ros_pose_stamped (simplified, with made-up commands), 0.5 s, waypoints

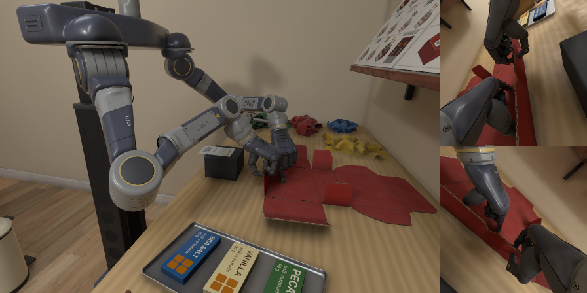R 473 -55 45, 6 1 -100, 98 20 6, 1, tips 17 34 106, 19 55 107, 6 45 63, -10 42 56, -22 42 51. L 497 59 14, 0 1 -100, -40 92 1, 64, tips 16 5 124, 15 -105 124, 6 -44 74, -10 -41 66, -21 -39 60. Base. Camera 525 -714 378, -27 90 -34, 96 28 -1
right_pose: {position: {x: 0.4726, y: -0.0547, z: 0.0447}, orientation: {x: 0.631, y: 0.775, z: 0.023, w: 0.020}}
right_gripper: {position: 0.0009}
right_thumb: {thumb_x: 0.0172, thumb_y: 0.0339, thumb_z: 0.1064}
right_index: {index_x: 0.0188, index_y: 0.0548, index_z: 0.1069}
right_middle: {middle_x: 0.0065, middle_y: 0.0447, middle_z: 0.0627}
right_ring: {ring_x: -0.0102, ring_y: 0.0419, ring_z: 0.0564}
right_little: {little_x: -0.0220, little_y: 0.0419, little_z: 0.0511}
left_pose: {position: {x: 0.4970, y: 0.0593, z: 0.0144}, orientation: {x: -0.205, y: 0.979, z: 0.006, w: 0.002}}
left_gripper: {position: 0.0645}
left_thumb: {thumb_x: 0.0162, thumb_y: 0.0054, thumb_z: 0.1241}
left_index: {index_x: 0.0154, index_y: -0.1047, index_z: 0.1240}
left_middle: {middle_x: 0.0064, middle_y: -0.0435, middle_z: 0.0744}
left_ring: {ring_x: -0.0097, ring_y: -0.0405, ring_z: 0.0663}
left_little: {little_x: -0.0214, little_y: -0.0395, little_z: 0.0598}
base: {forward: 0.0000, left: 0.0000, turn_left: 0.000}

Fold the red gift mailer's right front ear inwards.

right_pose: {position: {x: 0.4707, y: -0.0555, z: 0.0395}, orientation: {x: 0.629, y: 0.776, z: 0.021, w: 0.019}}
right_gripper: {position: 0.0000}
right_thumb: {thumb_x: 0.0191, thumb_y: 0.0455, thumb_z: 0.0993}
right_index: {index_x: 0.0219, index_y: 0.0406, index_z: 0.0984}
right_middle: {middle_x: 0.0064, middle_y: 0.0444, middle_z: 0.0632}
right_ring: {ring_x: -0.0106, ring_y: 0.0420, ring_z: 0.0562}
right_little: {little_x: -0.0214, little_y: 0.0412, little_z: 0.0513}
left_pose: {position: {x: 0.4948, y: 0.0607, z: -0.0012}, orientation: {x: -0.206, y: 0.979, z: 0.002, w: 0.000}}
left_gripper: {position: 0.0664}
left_thumb: {thumb_x: 0.0154, thumb_y: 0.0064, thumb_z: 0.1237}
left_index: {index_x: 0.0150, index_y: -0.1082, index_z: 0.1218}
left_middle: {middle_x: 0.0064, middle_y: -0.0435, middle_z: 0.0745}
left_ring: {ring_x: -0.0097, ring_y: -0.0405, ring_z: 0.0665}
left_little: {little_x: -0.0212, little_y: -0.0395, little_z: 0.0598}
base: {forward: -0.0001, left: 0.0001, turn_left: 0.000}
